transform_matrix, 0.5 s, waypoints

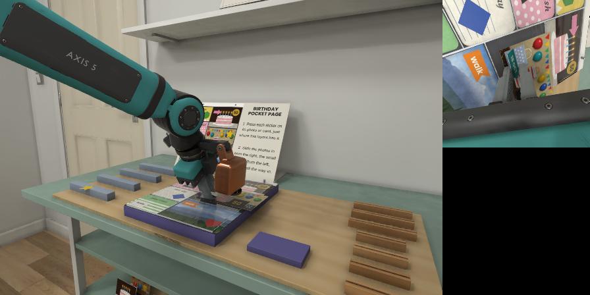R 581 -275 61, 46 -14 -87, 84 -25 49, 12. Camera -8 -464 288, 95 26 -19, 26 -97 0
matrix: 0.291 0.837 0.465 0.581 0.957 -0.255 -0.140 -0.275 0.002 0.485 -0.874 0.061; gripper: 0.012

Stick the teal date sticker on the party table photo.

matrix: 0.295 0.954 0.053 0.585 0.955 -0.295 -0.008 -0.278 0.008 0.053 -0.999 0.057
